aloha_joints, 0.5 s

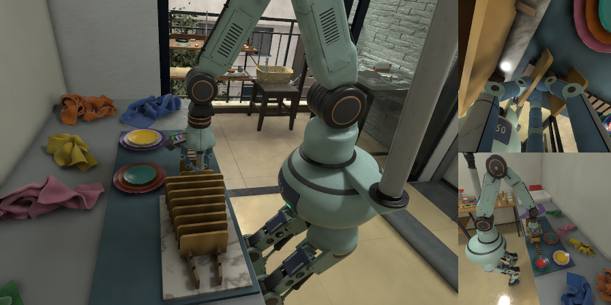R joints 2 14 131 0 26 89, 335 -14 73, 0 0 -100, -2 -100 0, 3, tips 0 -12 147, 7 5 145, -5 5 146. Torso joints 243. Base. Camera 440 627 548, -24 -81 -53, -97 23 9
[0.036, 0.236, 2.283, 0.003, 0.459, 1.549, 0.02, 0.000, -0.012, 0.147, 0.007, 0.005, 0.145, -0.005, 0.005, 0.146, 0.243, 0.000, 0.000, 0.000]

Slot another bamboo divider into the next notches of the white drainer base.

[0.027, 0.168, 2.271, -0.008, 0.539, 1.567, 0.02, 0.000, 0.005, 0.137, -0.008, -0.006, 0.134, 0.012, -0.008, 0.133, 0.243, 0.000, 0.000, 0.000]
